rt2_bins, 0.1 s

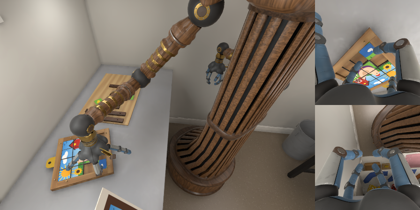R 265 -241 23, 0 0 -100, 1 100 0, 50, tips 0 -35 178, 35 0 179, 0 35 179, -35 0 179. L 79 779 49, 0 0 -100, -96 28 0, 52, tips 0 35 165, 142 0 161, 0 -37 166, -141 -1 162. Base. Camera -362 755 785, 59 -41 -70, -56 -83 2

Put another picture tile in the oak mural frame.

0 128 128 128 128 128 128 191 128 128 128 128 128 128 128 128 128 128 128 128 138 119 131 128 128 134 185 128 128 128 129 128 127 128 128 128 128 128 127 128 128 128
